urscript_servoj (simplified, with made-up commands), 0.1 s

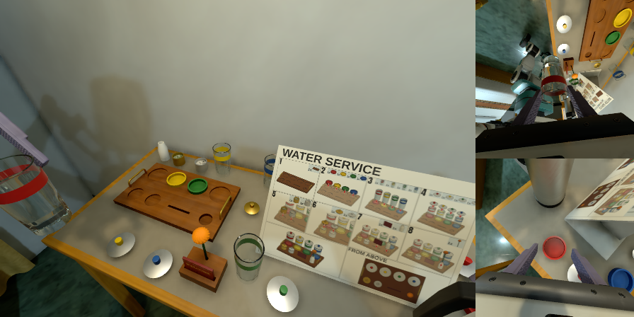R joints 88 117 -106 87 110 -84 -127, 162 -596 58, -1 36 -93, 100 5 0, 87. L joints 104 48 -83 67 134 -115 93, 443 247 352, -36 -52 -78, 82 -57 -1, 67. Torso joints 346. Base. Head -14 38. Camera 154 -21 548, 77 -19 -61, -24 -97 0
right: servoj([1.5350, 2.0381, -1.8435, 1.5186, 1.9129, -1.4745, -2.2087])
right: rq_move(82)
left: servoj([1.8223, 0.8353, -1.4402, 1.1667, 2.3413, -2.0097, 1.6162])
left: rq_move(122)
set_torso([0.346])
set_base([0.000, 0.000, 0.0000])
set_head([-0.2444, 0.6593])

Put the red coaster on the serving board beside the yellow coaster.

right: servoj([1.5337, 2.0328, -1.8573, 1.5189, 1.9103, -1.4545, -2.1983])
left: servoj([1.8229, 0.8360, -1.4394, 1.1666, 2.3424, -2.0100, 1.6170])
left: rq_move(142)
set_base([0.000, 0.000, -0.0001])
